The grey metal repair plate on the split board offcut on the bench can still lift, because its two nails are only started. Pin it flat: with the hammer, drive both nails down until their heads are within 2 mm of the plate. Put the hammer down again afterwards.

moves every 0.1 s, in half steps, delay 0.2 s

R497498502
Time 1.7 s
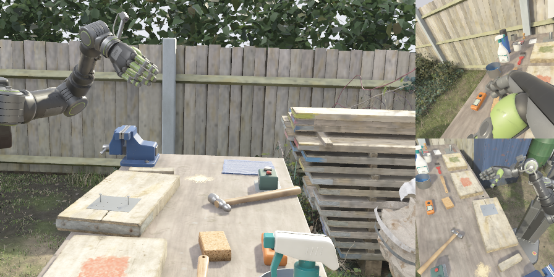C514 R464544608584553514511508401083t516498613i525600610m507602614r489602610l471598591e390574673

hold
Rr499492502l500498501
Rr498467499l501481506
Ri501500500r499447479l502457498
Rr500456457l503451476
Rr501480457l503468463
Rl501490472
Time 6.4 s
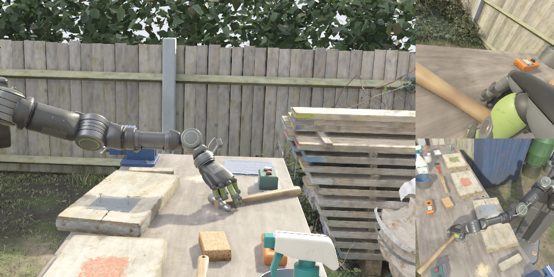C514 R522638616529595507551490415042t517520613i525577614m506580614r488546564l474544558e416593635

R498512501t498504500i500498500m500496500
R498504501t499505500m500495500
R497498502i500495500m500495500
R497496499t499505500m500495500
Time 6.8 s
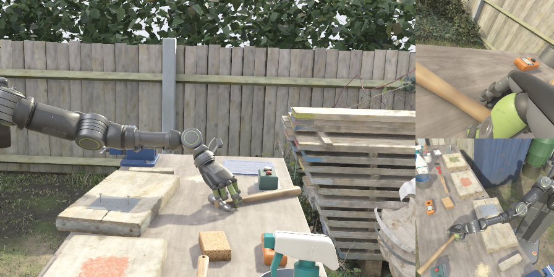C514 R522638616529596507551491415038t517521614i525574614m506577614r488546564l474544558e416593635

Rt499505500m500495500
Rt499505500
Rt500503500i500499500
Rt501507498i500497500m500497499r500500498l500500499
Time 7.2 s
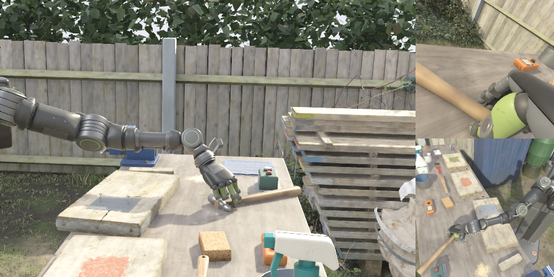C514 R522638615528596506551490415029t516526614i525571614m506572614r488546564l474544558e415594636

Rt500503500m500497500r501500500l500499500
Rt500502500i500499500m500499500l500499500
Rt500506499i500498500m500498500r500500499l500500499
R498498501t501510497i500496500m500496499r500500497l501500498
Rt501510497
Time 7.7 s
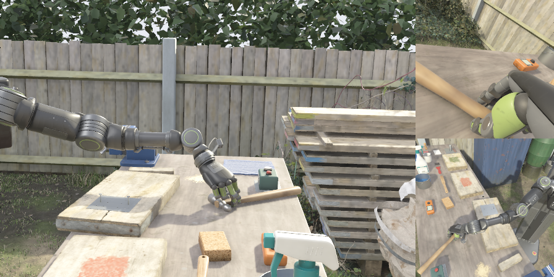C514 R522638616529596506552490415022t516531613i525569614m506569614r488546563l474543557e415594636

Rt501510497i500494499m500494498r500500498l501500498
R497498499r500500498
Rr500500498l500500498
R494498499r500500498l500500498
R488498496498500504500r500500498l500500498
R482498490497500509500
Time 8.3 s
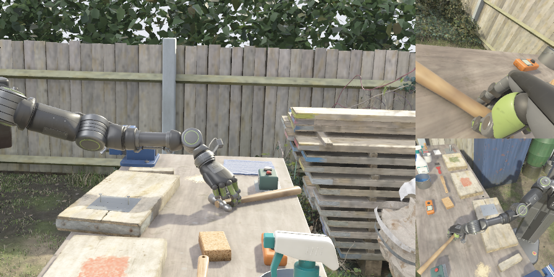C514 R522638616529596506551490415020t516532613i526568614m507568614r488546559l475544554e415594636

R469500482495502518500t501510497r500500498l500500499
R459500474493502526500
R457500471491502527500
R460500471491502527500
